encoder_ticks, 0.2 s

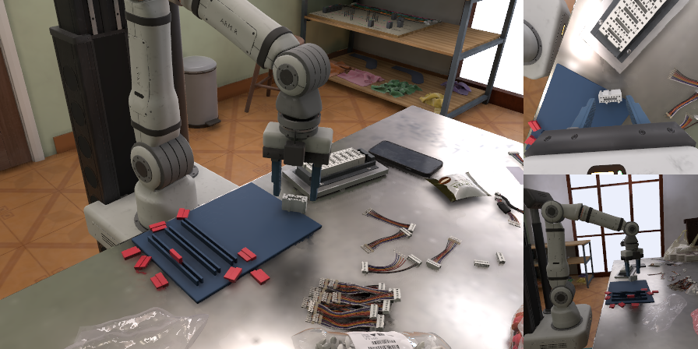R joints -4 -4 116 1 68 63, 427 29 800, 0 1 -100, 86 51 0, 55. Torso joints 158. Camera 871 -530 1271, -58 62 -52, 72 69 1
2001,2007,3370,2056,2817,2765,55,158

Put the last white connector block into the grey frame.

2001,2011,3384,2056,2798,2773,55,158
